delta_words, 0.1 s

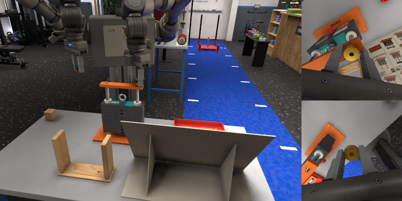R -307 287 891, 0 100 0, -73 0 68, 29. L -51 313 810, 0 100 0, 64 0 -77, 37. Base. Camera 591, 1 44 90, 100 -1 0

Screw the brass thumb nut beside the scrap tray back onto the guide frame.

R right 0 close 5 L right 0 ccw 26 B500500500
